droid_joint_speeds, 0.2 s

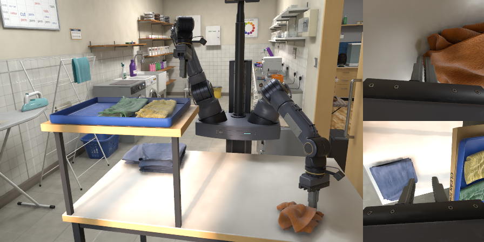R joints -2 1 17 90 -24 82 -71, 422 -218 1272, 26 0 -97, 97 0 26, 33. L joints -8 83 -61 53 51 55 10, 643 318 815, 9 1 -100, 69 -72 6, 4. Torso joints 589. Base. Camera 1675 105 1415, -93 -25 -27, -25 97 -3

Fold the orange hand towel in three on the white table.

[0.00, 0.00, 0.00, 0.00, 0.00, 0.00, 0.00, 0.70, -0.02, -0.03, 0.00, 0.02, -0.01, 0.01, 0.00, 0.94, 0.000, 0.000, 0.000, 0.00]
